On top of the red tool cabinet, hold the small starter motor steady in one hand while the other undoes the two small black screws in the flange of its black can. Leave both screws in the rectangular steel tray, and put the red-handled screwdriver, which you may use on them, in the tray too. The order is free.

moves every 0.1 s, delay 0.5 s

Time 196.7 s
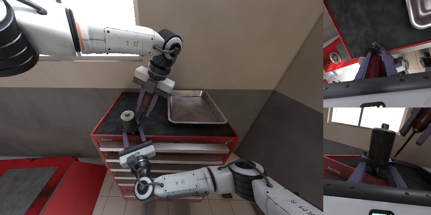C534 R461588347464482591593488535055e559584286 L478568341464593510583537458032e441499289

L500500499481551505500
L500500499480551506500
L500499499480550506500
L499499499480550505500
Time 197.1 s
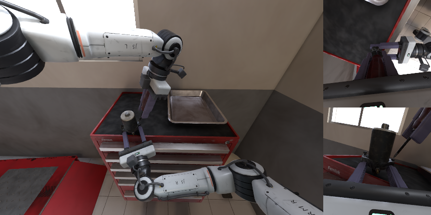C534 R461588347464482591593488535055e559584286 L478568340464593509525519405032e440502291

L498500499480550505500
L499500499480550505500e499497498
L500500500481551505500e501493497
L500499500481551505500
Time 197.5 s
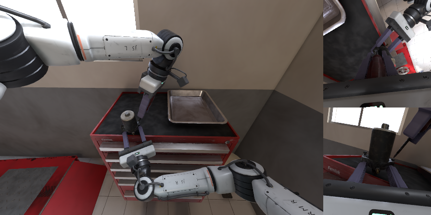C534 R461588347464482591593488535055e559584286 L478567340464593509450489414032e439504293

L499500500482547505500
L499500500488529503500
L499500500496510501500
hold
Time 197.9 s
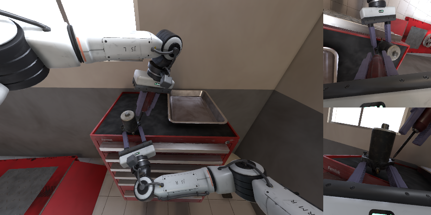C534 R461588347464482591593488535055e559584286 L477568340464593509408467479032e438504293

hold
L500499500
L500499500500500501500
L500501500
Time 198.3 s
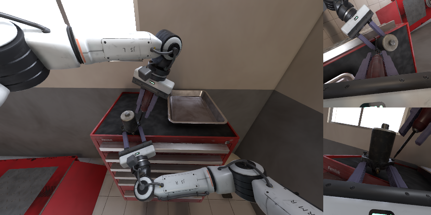C534 R461588347464482591593488535055e559584286 L477568340464593509411463527032e438506293

L499503501500500500500
R500498500501500499500 L499506501500500499500
R500495500502500498500 L500508500500499498500
L500507500503491498500
R501494500 L500507500506481497500
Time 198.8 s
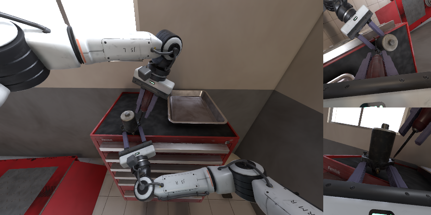C534 R461588347464482591593488535055e559584286 L477568340463592509411462527032e438506293

L501507500512467495500
L501507500517456494500e501496498
Re499495504 L501507501518450494500e502495497
L501507501519449494500
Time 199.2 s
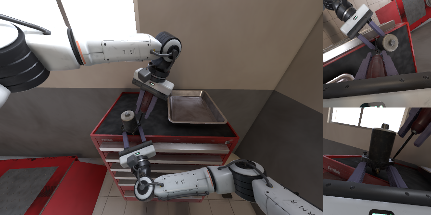C534 R461588347464482591593489535055e559584286 L477569340464593510410462521032e438506294

L500507501519449494500
L500507501519449493500
L500507501519449493500
L500507501519449494500
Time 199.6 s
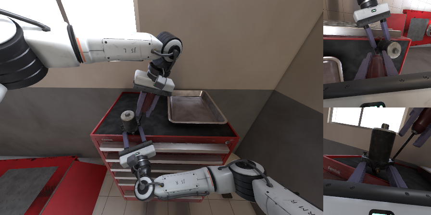C534 R461588347464482591593489535055e559584286 L477569340464593509414471457032e439504292

L500507501519449494500e502494497
L499507501519449494500e502493496
L499507501519449494500e501495496
L499507501519449494500e501496497
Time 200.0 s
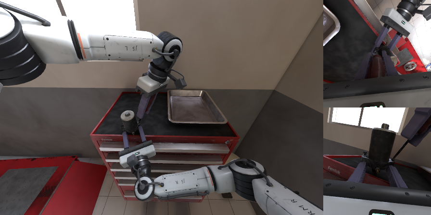C534 R461588347463482591593489535055e559584286 L478569340464593509469497405032e440502291

L498507501519449494500e501495497
L498507501519449493500e501494496
L498507501519449494500
L498507500519449494500
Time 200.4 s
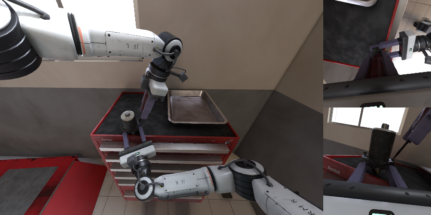C534 R461588347464482591593489535055e559584286 L478569341464593509544526414032e442499289

L498507500520449494500
L498507500519449494500e499498499
R500494500 L498507500519449494500
L498507500519448494500e498501501
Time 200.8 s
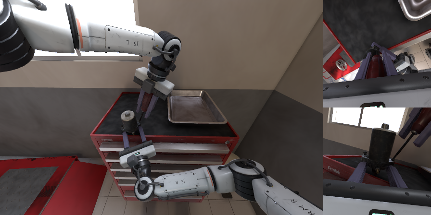C534 R461588347463482591593489535055e559584286 L477568341465593509591537479032e444496287

L499507499519448494500e498503502
L499507499519449494500e497503503
L499507499519449494500e497501502
R500495500 L499506499518452494500
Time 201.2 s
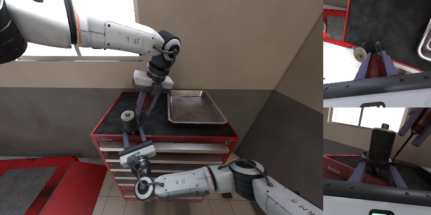C534 R461588347463482591593488535055e559584286 L477568341465593510579524557032e445493285

R500498500501500499500 L499502499511470497500
R499500500 L500498500503491500500
R499501500500500499500 L500496500497507501500
L500496500493519501500
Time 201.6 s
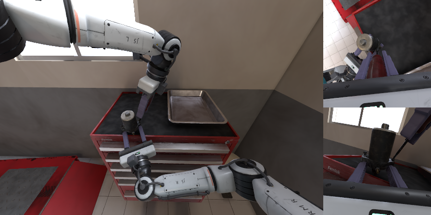C534 R461588347463482591593488535055e559584286 L477568340464593510515495599032e445494285

L499498500488533503500
R500501500500500500500 L500499501483544505500
L501500501481549506500
L501500501480550505500
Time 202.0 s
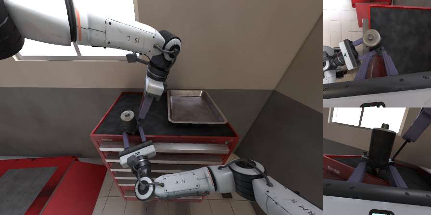C534 R461588347463482591593488535055e559584286 L477568340463593509494488599032e446493285

L501500501480550505500
L501500500481550505500e498503502
L501500500481551505500
L501500500480551505500
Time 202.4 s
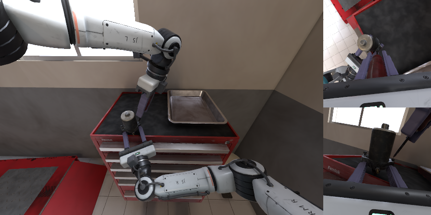C534 R461588347463482591593488535055e559584286 L477567340463593510552512584032e443496287

R499501500 L500500500480550505500
L501500500480550505500e498505503
L501500500480551505500
L501501499480551505500
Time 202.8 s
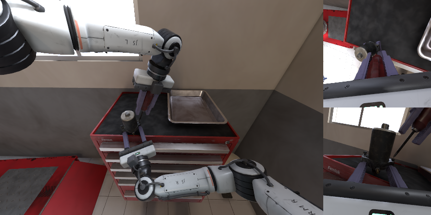C534 R461588347463482591593488535055e559584286 L477567341464593510592534518032e442498289

L500501499481550505500
L500500499481550505500
L500500499480550505500
L500500499480550505500
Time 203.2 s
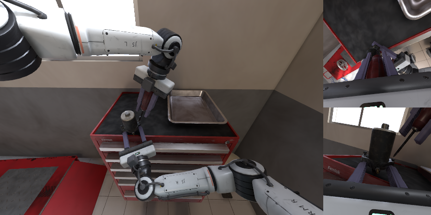C534 R461588347463482591593488535055e559584286 L477567341464593509572534440032e441501291

L499500499480551505500e499503502
L499500499480551505500
L500499499480550505500e500501500
L499500499481550506500e501496498
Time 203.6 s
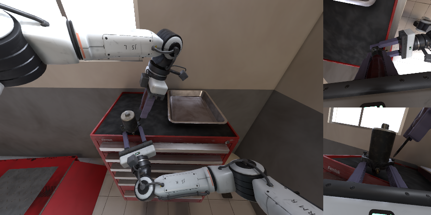C534 R461588347463482591593488535055e559584286 L478567340464593509506512401032e439504292

L499499500481551506500
L499499500480551505500
L499501500480550505500e499502501
L498500500482547505500e501494497
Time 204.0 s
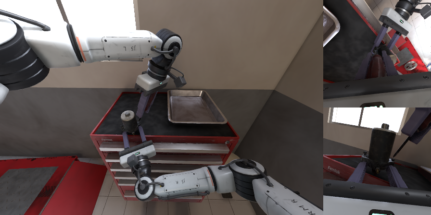C534 R461588347463482591593488535055e559584286 L477567340464593509435482426032e438505293

L499499500489529503500
L500500500496510501500
hold
hold
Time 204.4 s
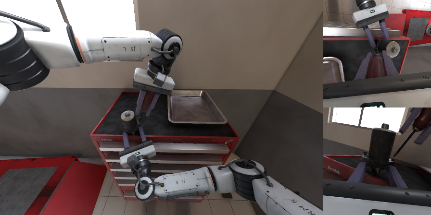C534 R461588347463482591593488535055e559584286 L477567339464593509407464499032e438505293

L500500501499503500500
L500501501498505500500
L500503501
L500504501499501499500
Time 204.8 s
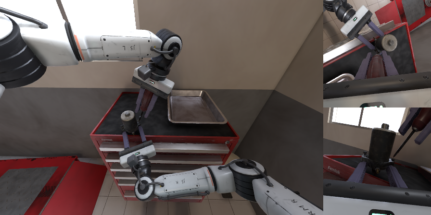C534 R461588347463482591593488535055e559584286 L477567339463593509411462527032e438504292

R500498500501500499500 L500506501
R500495500502501498500 L500508501500499499500
R500494500 L500508501503491498500
L500508501507481497500
